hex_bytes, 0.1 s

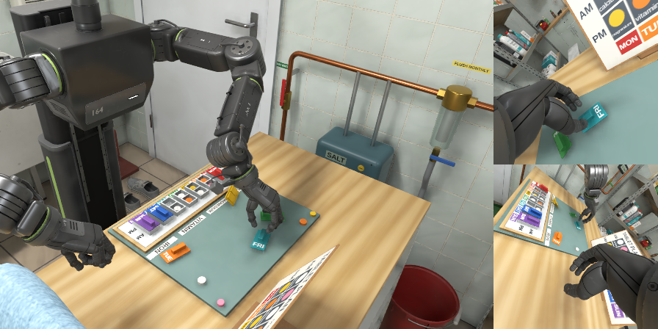R -255 571 497, 1 100 0, 92 -1 39, 23, tips 12 21 104, 19 57 105, 5 58 106, -9 34 55, -18 33 50. L 69 641 686, 0 100 0, -95 0 32, 23, tips 13 -21 105, 20 -57 105, 5 -57 105, -8 -34 55, -18 -33 50. Base. Camera 699, 3 57 82, 100 -5 0

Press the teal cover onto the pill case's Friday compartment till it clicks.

800800800800800800B448008008008008008008008008008008008008008008007EC7F2830800800800B76800800800800800800800800800800800800800800800800800800
